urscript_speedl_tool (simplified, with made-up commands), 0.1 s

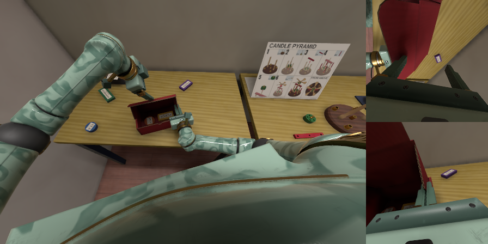R -33 529 390, -28 11 96, 96 0 28, 2. L -146 372 381, 23 90 37, -24 -31 92, 98. Base. Camera 1418, 0 87 49, 100 0 0

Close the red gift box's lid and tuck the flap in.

right: speedl(in_tool([0.000, 0.000, 0.000, 0.00, 0.00, 0.00]), a=5)
right: rq_move(254)
left: speedl(in_tool([0.033, -0.056, 0.098, 0.60, 0.00, -0.20]), a=5)
left: rq_move(27)
set_base([0.000, 0.000, 0.00])
